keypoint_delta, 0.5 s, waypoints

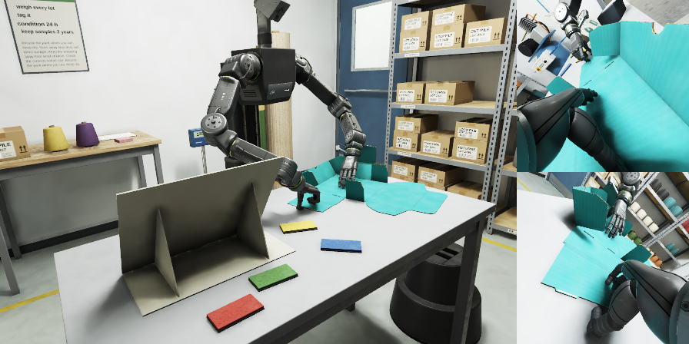R 157 481 1112, 8 100 4, 84 -9 54, 27, tips 14 12 91, 13 66 91, 5 37 63, -8 34 56, -18 33 50. L 351 477 1347, -1 100 -2, 49 2 87, 81, tips 14 27 95, 20 -109 93, 3 -112 99, -13 -111 92, -33 -104 71. Base. Camera 1281, -2 29 96, 100 5 0

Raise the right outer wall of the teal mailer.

R508503508495500497503500502t499500500i500501500r500500500l500500500 L500510501499499502500499502t497495503i500500500m500509505r500501500l501500501 B500500500
